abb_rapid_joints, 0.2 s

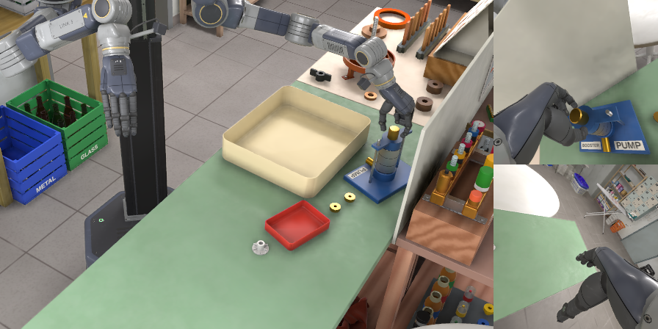R joints 17 99 -61 77 60 -100 52, 573 -55 394, 0 0 -100, 100 0 0, 96, tips 15 -12 123, 21 106 124, 4 106 125, -13 107 122, -28 104 102. L joints 85 74 -68 65 51 -67 23, 449 682 181, 0 0 -100, -68 -74 0, 26, tips 15 -18 125, 15 -76 125, 6 -44 74, -10 -40 66, -22 -39 59. Torso joints 593. Base. Camera 1816 -83 1268, -75 19 -64, 21 98 5
T_ROB_R: MoveAbsJ [17.1,99.5,-61.1,77.4,60.5,-99.8,51.9], vmax, fine, tool0;
T_ROB_R: g_MoveTo 96.0;
T_ROB_R: Set_thumb [15.0,-12.0,123.1];
T_ROB_R: Set_index [21.1,105.6,124.2];
T_ROB_R: Set_middle [4.0,106.3,125.3];
T_ROB_R: Set_ring [-12.5,106.7,121.6];
T_ROB_R: Set_little [-28.1,104.4,102.2];
T_ROB_L: MoveAbsJ [84.8,73.6,-68.3,64.7,51.5,-67.1,23.3], vmax, fine, tool0;
T_ROB_L: g_MoveTo 26.2;
T_ROB_L: Set_thumb [15.4,-18.5,124.6];
T_ROB_L: Set_index [14.7,-75.5,125.5];
T_ROB_L: Set_middle [6.1,-43.8,73.8];
T_ROB_L: Set_ring [-9.9,-39.9,65.7];
T_ROB_L: Set_little [-21.5,-38.7,59.4];
Set_torso [593.3];
Set_base [0.0,0.0,0.0];

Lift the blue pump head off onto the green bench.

T_ROB_R: Set_thumb [14.9,-12.0,123.1];
T_ROB_L: g_MoveTo 18.5;
T_ROB_L: Set_thumb [14.4,-23.5,124.6];
T_ROB_L: Set_index [14.7,-69.5,125.5];
T_ROB_L: Set_middle [5.8,-44.1,73.5];
T_ROB_L: Set_ring [-10.0,-39.7,66.1];
T_ROB_L: Set_little [-20.9,-38.7,59.4];
Set_base [0.1,0.1,0.0];
